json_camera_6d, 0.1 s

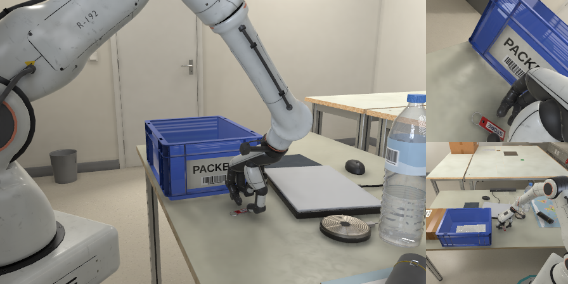R 85 175 954, 0 97 24, -51 -20 83, 17, tips 24 40 155, 24 93 157, 9 62 106, -14 57 94, -30 56 85. Camera 405, -1 -97 -24
{"arm": {"position": [0.085, 0.175, 0.954], "rotation": [-0.858, 0.127, -0.497, -0.513, -0.205, 0.833], "gripper": 0.017, "thumb": [0.024, 0.040, 0.155], "index": [0.024, 0.093, 0.157], "middle": [0.009, 0.062, 0.106], "ring": [-0.014, 0.057, 0.094], "little": [-0.030, 0.056, 0.085]}}

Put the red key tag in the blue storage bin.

{"arm": {"position": [0.085, 0.186, 0.956], "rotation": [-0.858, 0.130, -0.496, -0.513, -0.206, 0.833], "gripper": 0.017, "thumb": [0.025, 0.040, 0.155], "index": [0.024, 0.093, 0.157], "middle": [0.009, 0.062, 0.106], "ring": [-0.014, 0.058, 0.094], "little": [-0.030, 0.056, 0.085]}}
